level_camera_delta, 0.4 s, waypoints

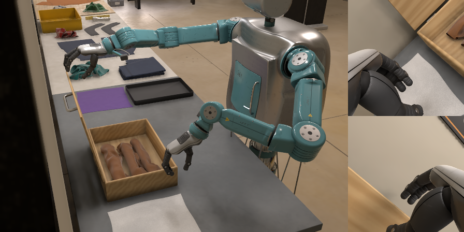R -361 525 1287, -54 82 -19, -77 -57 -27, 50, tips 15 14 124, 22 79 125, 5 80 125. L 13 734 975, 0 100 0, 94 0 33, 36, tips 15 -22 124, 21 -72 125, 4 -72 126. Base. Camera 1736, 0 48 87, 100 0 0

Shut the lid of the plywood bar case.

R469501490501500496501t500500500i500500500 L500500500500500500499t500500500i500500500m500501500 B500500500
